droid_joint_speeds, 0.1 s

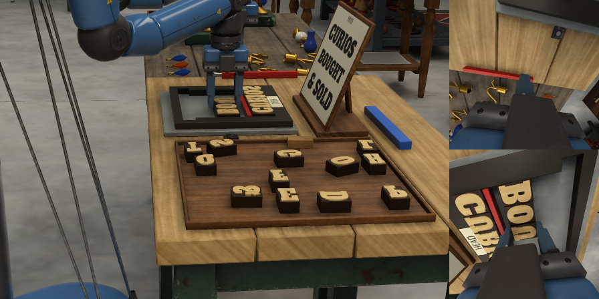R joints -31 8 94 0 -102 128, 424 -7 35, 0 0 -100, -99 13 0, 49. L joints 5 15 93 0 -108 -102, 520 250 82, 0 0 -100, -99 13 0, 0. Torso joints 739. Base. Camera 39 -1546 536, 23 90 -36, 97 -24 2

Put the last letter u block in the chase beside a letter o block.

[0.00, -0.03, 0.00, 0.00, 0.04, 0.00, 0.32, 0.00, 0.00, -0.01, 0.00, 0.00, 0.00, 1.00, 0.000, 0.000, 0.000, 0.00]
